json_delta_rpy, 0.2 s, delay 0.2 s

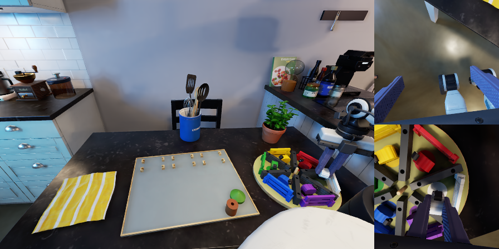R 89 -704 88, 0 0 -100, -94 -34 0, 21. L 396 194 200, 0 0 -100, 0 -100 0, 128. Base. Head -42 31. Camera 137 -60 530, 64 -57 -51, -67 -74 0

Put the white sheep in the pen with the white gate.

{"right": {"position": {"x": 0.0, "y": -0.4, "z": -2.9}, "grip": 0.00}}
